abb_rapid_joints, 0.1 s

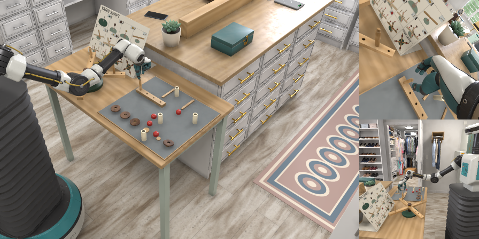R joints 41 26 63 38 -73 -28, 608 -420 932, 0 0 -100, 96 28 0, 32, tips 15 24 124, 24 70 126, 6 71 125, -10 40 66, -22 39 59. Torso joints 407. Base. Camera -706 -1302 2088, 65 32 -69, 46 -89 2
MoveAbsJ [40.9,26.3,63.1,37.5,-72.8,-28.4], vmax, fine, tool0;
g_MoveTo 31.8;
Set_thumb [14.8,23.6,124.5];
Set_index [23.9,70.2,125.7];
Set_middle [6.0,70.5,125.3];
Set_ring [-9.8,40.2,65.9];
Set_little [-21.5,39.4,59.3];
Set_torso [406.8];
Set_base [0.0,0.0,0.0];

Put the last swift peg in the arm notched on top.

MoveAbsJ [40.8,26.1,63.3,37.1,-72.7,-28.5], vmax, fine, tool0;
g_MoveTo 31.9;
Set_thumb [14.8,22.9,124.7];
Set_index [23.9,70.3,125.7];
Set_ring [-9.9,40.3,65.8];
Set_little [-21.4,39.4,59.3];
Set_base [-0.1,0.2,0.0];
